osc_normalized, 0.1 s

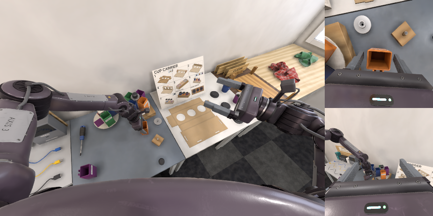R 402 -176 495, 55 83 -7, 83 -55 4, 110. L 492 113 75, 3 -31 -95, -99 -14 1, 79. Base. Camera 128 -2 791, 58 -1 -82, -1 -100 0

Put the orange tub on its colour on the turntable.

[0.000, 0.000, 0.000, 0.000, 0.000, 0.000, -1.00, 0.000, 0.000, 0.000, 0.000, 0.000, 0.000, -0.28, 0.000, 0.000, 0.000]
